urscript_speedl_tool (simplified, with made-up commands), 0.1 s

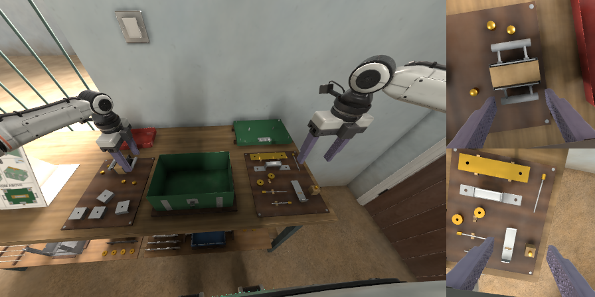R 300 370 318, 0 100 0, 99 0 10, 84. L -375 472 393, -4 100 0, -6 0 100, 78. Base. Head -6 46. Camera 1321, 0 72 70, 100 0 0

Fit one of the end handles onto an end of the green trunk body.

right: speedl(in_tool([0.000, 0.000, 0.000, 0.00, 0.00, 0.00]), a=5)
right: rq_move(88)
left: speedl(in_tool([-0.003, -0.005, 0.062, 0.00, 0.00, 0.00]), a=5)
left: rq_move(180)
set_base([0.000, 0.000, 0.00])
set_head([0.00, 0.00])
